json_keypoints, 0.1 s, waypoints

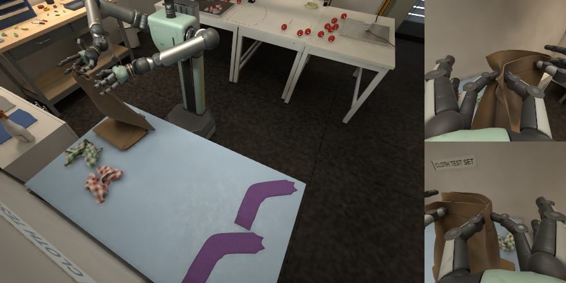R 764 -59 1230, 95 30 -7, 30 -95 0, 2, tips 0 -22 144, 23 78 145, 0 -3 143, -23 78 145. L 772 90 1229, 83 -55 -7, -55 -83 0, 1, tips 0 20 144, 23 -77 145, 0 2 145, -23 -77 146. Base. Camera 1204 968 1824, -52 -30 -80, -49 87 0
{"right": {"points": [650.0, -95.4, 1238.2, 760.9, -49.0, 1230.1, 767.4, -69.8, 1230.2], "thumb": [0.0, -22.1, 143.5], "index": [23.0, 77.6, 145.1], "middle": [0.0, -2.7, 143.2], "ring": [-23.0, 77.7, 144.9]}, "left": {"points": [671.9, 155.9, 1236.6, 765.9, 81.0, 1228.7, 777.5, 98.4, 1228.8], "thumb": [0.0, 20.5, 144.2], "index": [23.0, -77.5, 145.1], "middle": [0.0, 1.9, 144.6], "ring": [-23.0, -77.4, 145.5]}, "base": [0.0, 0.0, 0.000]}

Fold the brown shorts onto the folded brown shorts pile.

{"right": {"points": [617.8, -97.6, 1267.6, 723.3, -39.7, 1262.3, 731.4, -58.0, 1262.2], "thumb": [0.0, -8.4, 138.6], "index": [23.0, 77.7, 145.0], "middle": [0.0, -20.0, 132.1], "ring": [-23.0, 77.8, 144.8]}, "left": {"points": [655.7, 186.0, 1271.6, 733.7, 94.3, 1266.6, 748.3, 109.1, 1266.6], "thumb": [0.0, 5.6, 138.8], "index": [23.0, -77.5, 145.5], "middle": [0.0, 22.6, 131.6], "ring": [-23.0, -78.1, 144.9]}, "base": [-0.2, -0.5, 0.000]}
